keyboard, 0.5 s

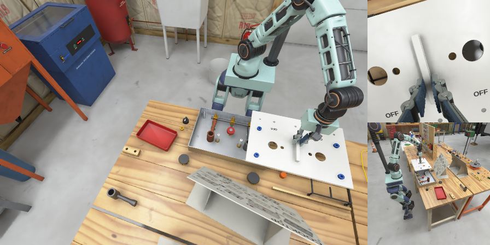R 452 713 367, 0 100 2, -95 -1 31, 13. Base. Camera 1717, -5 82 56, 100 6 0

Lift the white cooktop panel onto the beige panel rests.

> d112 f2 s44 x13
